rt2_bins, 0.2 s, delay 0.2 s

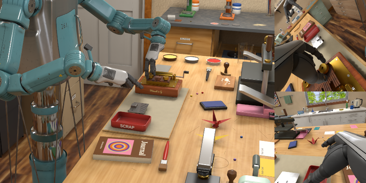R 438 -250 182, 15 74 -65, 99 -16 5, 72, tips 15 -12 123, 16 106 124, 6 44 75. L 445 139 93, 0 -1 -100, 0 100 -1, 16, tips 7 -25 125, 25 -67 126, 6 -44 72. Base. Camera 843 -1717 755, -22 90 -36, 97 25 2

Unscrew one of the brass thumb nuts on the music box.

0 128 128 128 128 128 128 65 128 128 128 128 128 128 128 128 128 128 128 128 128 128 128 255 135 120 127 123 136 126 128 128 128 128 128 128
